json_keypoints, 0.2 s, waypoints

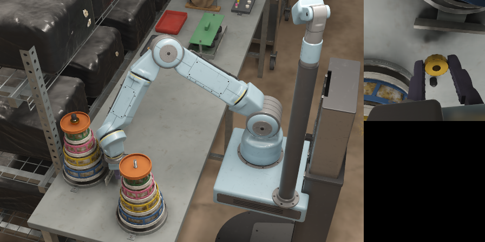R 517 248 57, 0 0 -100, 31 -95 0, 31. Base. Camera -85 1289 1382, 24 -70 -68, -95 -30 -3
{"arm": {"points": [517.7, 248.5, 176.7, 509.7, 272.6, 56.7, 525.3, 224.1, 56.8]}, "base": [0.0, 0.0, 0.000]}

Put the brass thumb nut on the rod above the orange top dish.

{"arm": {"points": [514.1, 251.3, 230.7, 509.4, 260.1, 110.7, 518.5, 242.0, 110.7]}}
